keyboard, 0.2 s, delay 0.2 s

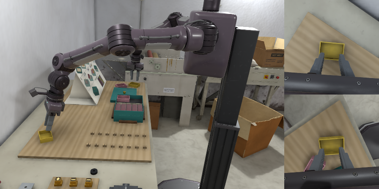R -22 522 1549, 0 100 0, 91 0 -42, 35. L -374 521 847, -25 96 -14, -49 0 87, 35. Base. Camera 592, 2 38 92, 100 -6 0

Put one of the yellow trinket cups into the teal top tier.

R> d1 f20 s1
